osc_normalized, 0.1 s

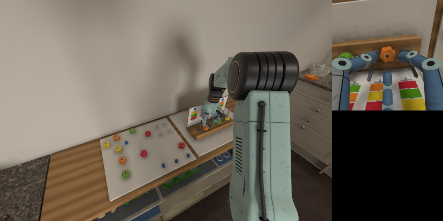R 448 -299 110, 0 1 -100, 59 81 1, 43, tips 0 -30 147, 25 15 147, -25 15 147. Base. Head -27 39. Camera 46 171 662, 69 -35 -63, -45 -89 0

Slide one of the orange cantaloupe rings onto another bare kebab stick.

[0.000, 0.000, -0.030, 0.000, 0.000, 0.000, 0.39, 0.000, 0.000, 0.000, 0.000, 0.000, 0.000, 0.000, 0.000, 0.000, 0.000, 0.000, 0.000, 0.000, 0.000]
